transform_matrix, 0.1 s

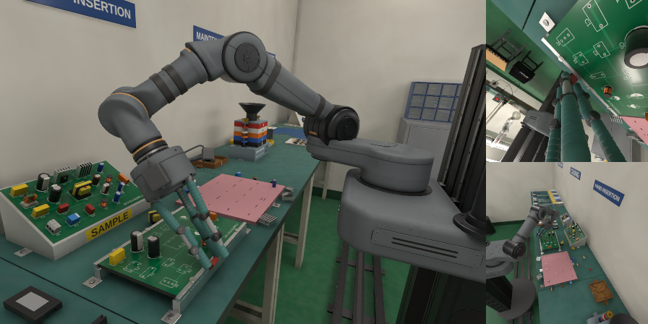R 351 293 55, -61 0 -79, 79 -1 -61, 24. Base. Camera 152 669 353, 36 -89 -28, -92 -39 5
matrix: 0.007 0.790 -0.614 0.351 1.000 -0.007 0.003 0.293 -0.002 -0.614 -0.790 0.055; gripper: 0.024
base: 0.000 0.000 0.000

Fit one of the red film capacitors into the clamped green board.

matrix: 0.007 0.883 -0.469 0.355 1.000 -0.008 -0.001 0.292 -0.004 -0.469 -0.883 0.055; gripper: 0.021
